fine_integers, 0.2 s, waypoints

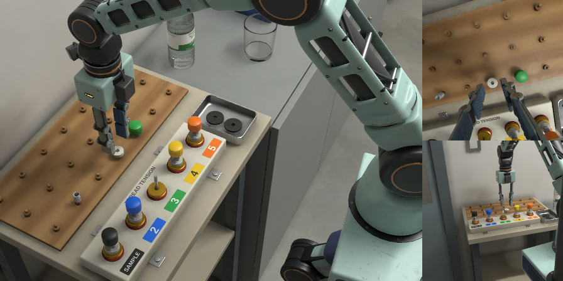R 557 17 65, 0 0 -100, -13 -99 0, 36. Camera 115 690 961, 22 -62 -76, -94 -35 1
55651,1655,6494,-31344,2052,5,3625

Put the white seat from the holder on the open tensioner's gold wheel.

55647,1657,5694,-31360,2067,-123,3626
